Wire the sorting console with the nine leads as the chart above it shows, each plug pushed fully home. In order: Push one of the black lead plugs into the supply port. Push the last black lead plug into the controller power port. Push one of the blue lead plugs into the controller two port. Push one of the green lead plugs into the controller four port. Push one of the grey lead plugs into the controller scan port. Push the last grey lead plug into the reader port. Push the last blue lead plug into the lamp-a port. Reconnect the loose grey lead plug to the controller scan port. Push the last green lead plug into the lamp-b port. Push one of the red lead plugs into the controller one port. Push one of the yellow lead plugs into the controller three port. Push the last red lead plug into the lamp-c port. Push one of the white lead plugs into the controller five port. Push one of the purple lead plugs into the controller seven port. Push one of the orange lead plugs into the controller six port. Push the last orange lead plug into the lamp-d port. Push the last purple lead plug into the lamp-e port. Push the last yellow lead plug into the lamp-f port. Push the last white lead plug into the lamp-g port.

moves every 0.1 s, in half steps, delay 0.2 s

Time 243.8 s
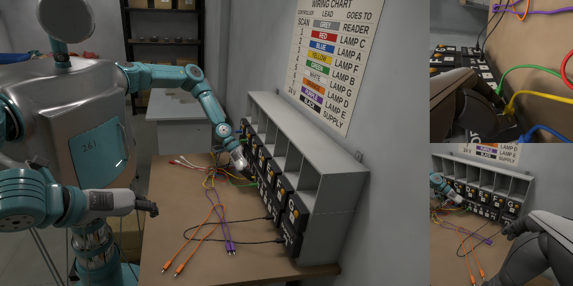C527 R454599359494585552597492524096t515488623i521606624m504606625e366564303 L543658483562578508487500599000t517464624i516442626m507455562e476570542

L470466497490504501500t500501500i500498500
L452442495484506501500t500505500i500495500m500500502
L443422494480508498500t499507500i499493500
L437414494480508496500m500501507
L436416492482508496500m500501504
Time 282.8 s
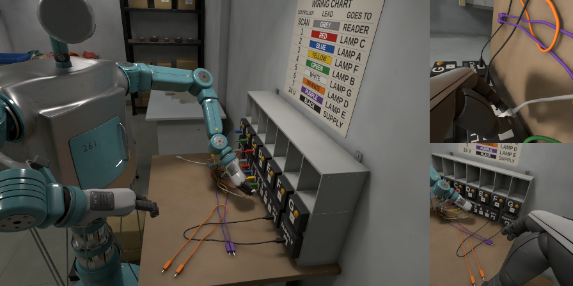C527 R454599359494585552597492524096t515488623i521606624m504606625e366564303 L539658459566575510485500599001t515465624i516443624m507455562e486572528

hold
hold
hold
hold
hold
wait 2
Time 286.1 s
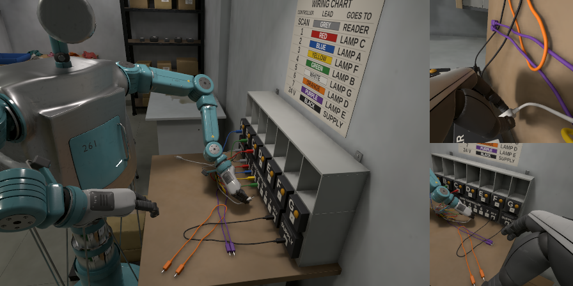C527 R454599359494585552597492524096t515488623i521606624m504606625e366564303 L535665454566574510485500599002t515465624i516442626m507456564e487577524

L500514500i500505498
hold
hold
hold
Lt501495499
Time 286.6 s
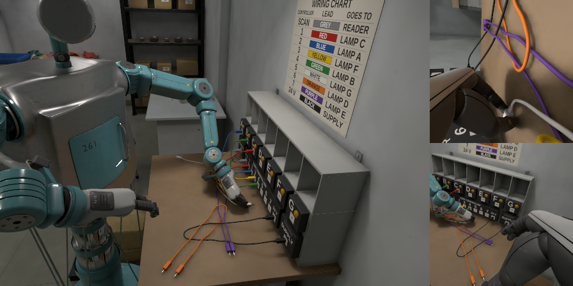C527 R454599359494585552597492524096t515488623i521606624m504606625e366564303 L535670454566574510485501599002t515466624i516442625m507456566e486581523

Lt501493498i501506498m500500499
Lt502491497i502509497m500500498
Lt502489497i502510497
Lt502488496i502512496m500499498
hold
hold
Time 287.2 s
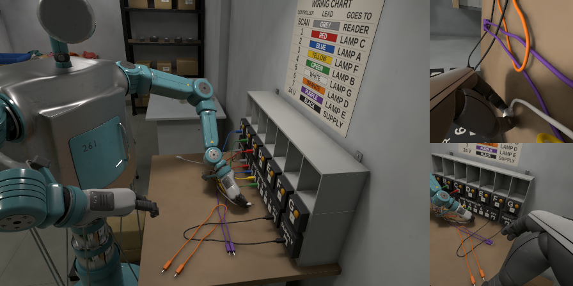C527 R454599359494585552597492524096t515488623i521606624m504606625e366564303 L535670454566574510485501599002t515465624i516442625m507456565e486581523

L500476500t502486496i502514495m500500499
L501450502t502485495i502515494e508458510
L506434511t502484495i503516494
L512442523503500501500t502486495i503514495
L520470523t502487496i502512496e489482525
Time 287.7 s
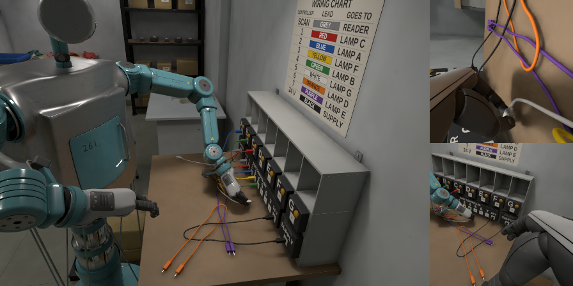C527 R454599359494585552597492524096t515488623i521606624m504606625e366564303 L535665455566574509485501599002t515465624i516442625m507455563e487577524

L523496513t501493498i500508498
L517508507i500508497
Li501508497
Lt501493498
Li501507498
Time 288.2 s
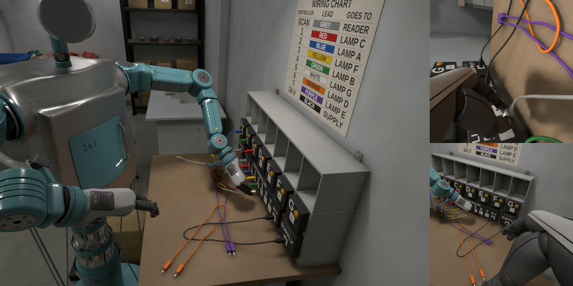C527 R454599359494585552597492524096t515488623i521606624m504606625e366563303 L539658459566575510485499599002t516465624i516442626m507455563e485573528

hold
hold
hold
hold
hold
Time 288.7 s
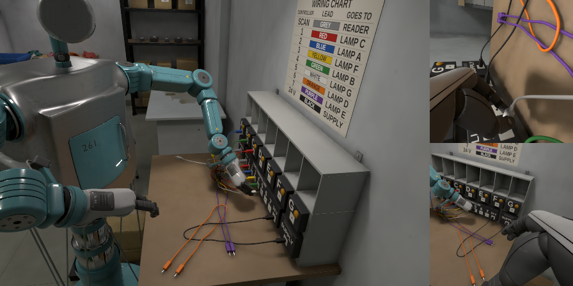C527 R454599359494585552597492524096t515488623i521606624m504606625e366563303 L539658459566575510485499599002t516465624i516442625m507455563e485573528

hold
hold
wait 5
L504498501499496503500
L506498500499494504500
L506498500498494507500
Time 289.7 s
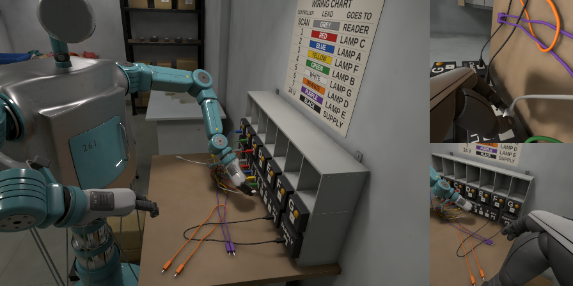C527 R454599359494585552597492524096t515488623i521606624m504606625e366563303 L539658459566575510485499599002t516465624i516442625m507455563e485573528

L509498501498494507500
L511498501
L511500501
L511502501
L509500501
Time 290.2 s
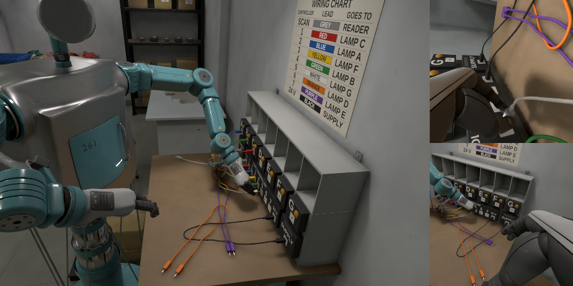C527 R454599359494585552597492524096t515488623i521606624m504606625e366563303 L541658459562578512481500598002t516465624i516442625m507455563e487571527

hold
hold
Lt500491498i502509497
Lt500490497i502511496
Lt500488496i502513495
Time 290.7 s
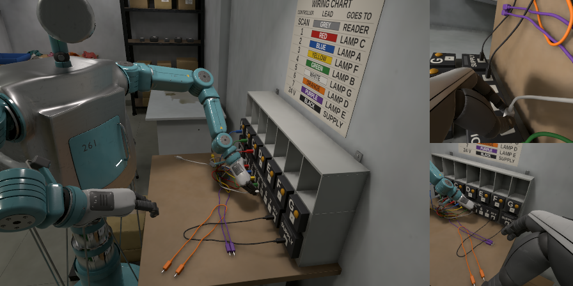C527 R454599359494585552597492524096t515488623i521606624m504606625e366563303 L543658459562578512481500598002t516466624i516442625m507455563e487571526

Lt500486495i502514494
L504500501t501480492i503520491
L504502501501500497500t503469486i506529485m500500501
L507502502501502497500t503466484i506531483
L512500504
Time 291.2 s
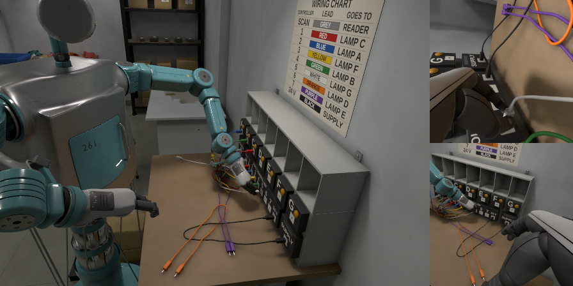C527 R454599359494585552597492524096t515488623i521606624m504606625e366563303 L543658459562578512481500598001t516465624i516443625m507455563e487571526

L519498506i507531482m500500499
L523498507i506532482
L524500509
L527498510
L527500510
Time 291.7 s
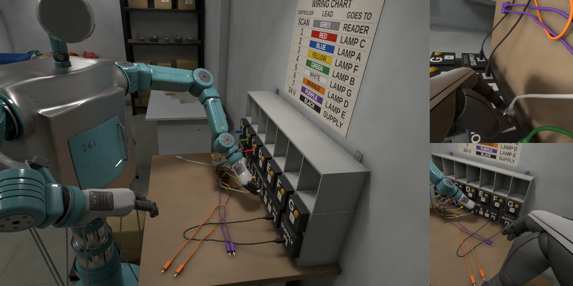C527 R454599359494585552597492524096t515488623i521606624m504606625e366563303 L544658460562578512482500598000t517464624i516443625m507455563e487572526

hold
hold
hold
L509500503t500478491i503522490
L502500499t500495498i501505498
L500502500t500501500i499499500
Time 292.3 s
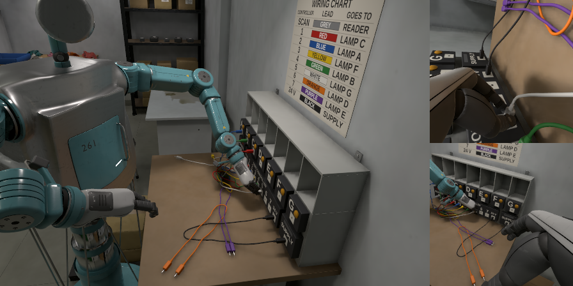C527 R454599359494585552597492524096t515488623i521606624m504606625e366563303 L546658460562578511483500598000t517464624i517443625m507455563e487572526

L498500501i498499500
L485486499t500501500i499498500
L469466496t500502500
L453440492497498503500t499507500i499493500m500500502
L445420493492498509500t498508500i499492500m500503504e478458543
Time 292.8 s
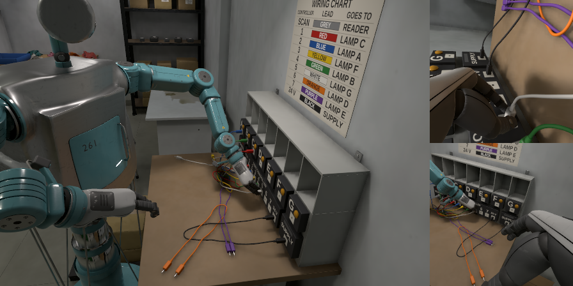C527 R454599359494585552597492524096t515488623i521606624m504606625e366563303 L545657460563577512481499598004t518467624i517440625m507455563e487571527

L439406493480496521500i499493500m499500505e465456558
L435402496469492534500m499500506e454460564
L431406496463490542500m500500506e449468561
L428414492463490548500t499501500m500500505e449478555
L430420492465490552500m500501503e452490546
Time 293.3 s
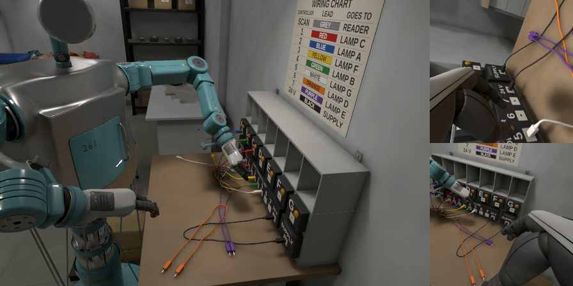C527 R454599359494585552597492524096t515488623i521606624m504606625e366564303 L530636458551586504477510597016t516475624i516432625m506456568e479560539

L430424492468490555500m500500502e456492540
L430430492473490558500m500500502
L429434490477490558500
L432440491481492557500
L438446491486492553500
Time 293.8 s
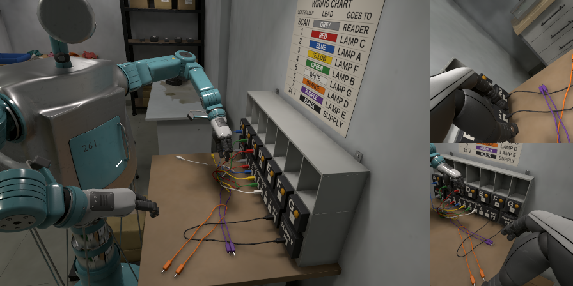C527 R454599359494585552597492524096t515488623i521606624m504606625e366564303 L512618455514597481462523589016t515475624i516432625m506457573e467557550

L447456492490492547500
L456466494494494540500
L469474496497496528500
L478482497498498520500
L489492497499498511500
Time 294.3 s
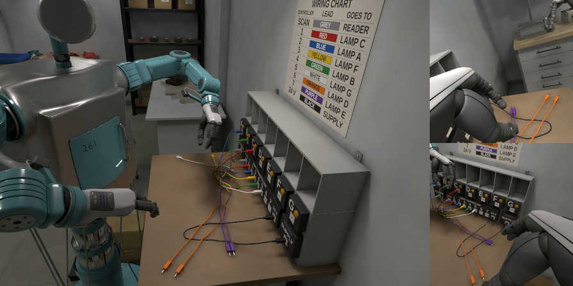C527 R454599359494585552597492524096t515488623i521606624m504606625e366564303 L494604453473590467446514583016t515475624i516432625m506457574e463557553

hold
L500500500
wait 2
B500500502
B500501509
B499502518
